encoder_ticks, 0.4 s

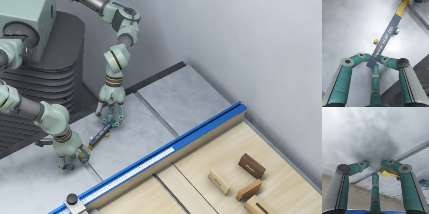R joints 12 125 -41 130 -88 39 125, 307 -474 20, 28 7 -96, 40 90 18, 32, tips 0 -24 147, 21 12 146, -21 12 146. L joints 81 -16 -78 82 -134 93 -79, 391 -291 22, 4 -43 -90, -85 -49 20, 16, tips 0 14 145, 18 -10 146, -12 -7 144. Torso joints 258. Camera 487 -1481 1540, 4 65 -76, 99 10 14
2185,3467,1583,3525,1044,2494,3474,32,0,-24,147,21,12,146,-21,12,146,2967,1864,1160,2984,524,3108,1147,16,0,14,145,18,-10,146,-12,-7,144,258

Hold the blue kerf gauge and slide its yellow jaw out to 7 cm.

2140,3460,1648,3550,996,2499,3561,27,0,-19,147,18,11,146,-18,10,146,2967,1864,1160,2985,524,3108,1147,1,1,8,142,1,1,136,-3,-10,141,258
